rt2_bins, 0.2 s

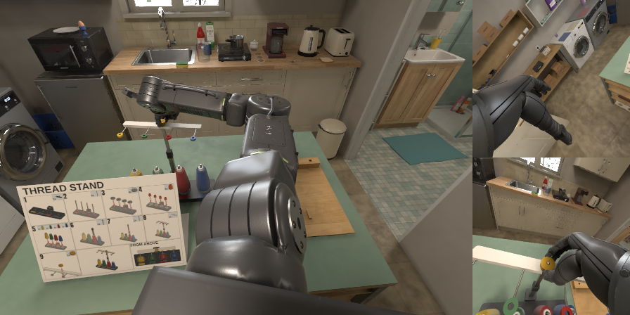R 426 -672 309, 38 -6 -92, -16 -99 0, 20, tips 10 24 104, 20 56 105, 6 57 105, -8 36 47, -18 35 42. L 447 157 581, 0 0 -100, -100 0 0, 81, tips 13 10 103, 18 -89 104, 3 -90 105, -11 -90 102, -24 -88 86. Base. Head -80 42. Camera 67 -84 726, 13 -73 -67, -98 -17 0

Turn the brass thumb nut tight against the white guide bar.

0 128 128 128 128 128 128 241 126 122 130 129 133 130 129 131 129 128 128 128 128 128 128 128 128 128 128 128 128 0 128 128 128 128 128 128 128 128 128 128 128 128 128 128 128 128 128 128 128 128
